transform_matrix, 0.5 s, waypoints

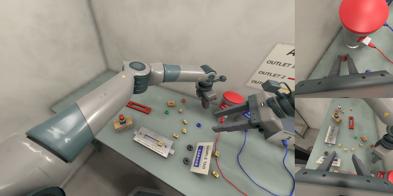R 431 -237 1051, 20 53 -82, 93 -36 0, 69. L 660 -288 904, 12 -34 -93, -94 -33 0, 23. Base. Head 8 44. Camera 137 7 1435, 71 10 -70, 14 -99 0
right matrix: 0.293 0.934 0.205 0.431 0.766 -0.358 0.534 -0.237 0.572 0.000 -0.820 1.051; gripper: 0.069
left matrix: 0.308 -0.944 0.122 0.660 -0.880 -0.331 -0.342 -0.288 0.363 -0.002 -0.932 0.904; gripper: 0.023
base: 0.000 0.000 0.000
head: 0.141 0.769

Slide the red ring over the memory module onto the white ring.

right matrix: 0.293 0.934 0.205 0.431 0.767 -0.358 0.533 -0.236 0.571 0.001 -0.821 1.051
left matrix: 0.756 -0.610 0.240 0.635 -0.554 -0.790 -0.261 -0.129 0.349 0.064 -0.935 0.942; gripper: 0.000
head: 0.143 0.768
